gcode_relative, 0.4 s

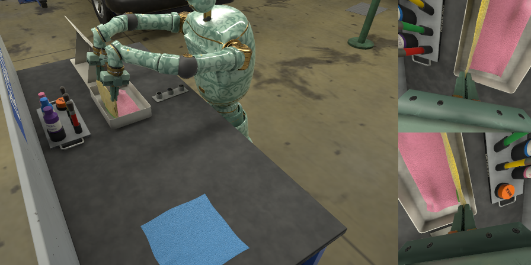R 674 -108 135, 24 1 -97, 97 0 24, 3. L 675 94 134, 23 1 -97, -97 0 -23, 3. Base. Camera 946 1233 885, -40 -65 -65, -85 53 0

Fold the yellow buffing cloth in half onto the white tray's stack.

T1 G91 G1 X-23.4 Y-0.5 Z-20.1 A-0.1 B-2.4 C0.0 S5.3
T2 G91 G1 X-23.9 Y-0.2 Z-20.0 A0.2 B-2.1 C0.0 S5.7
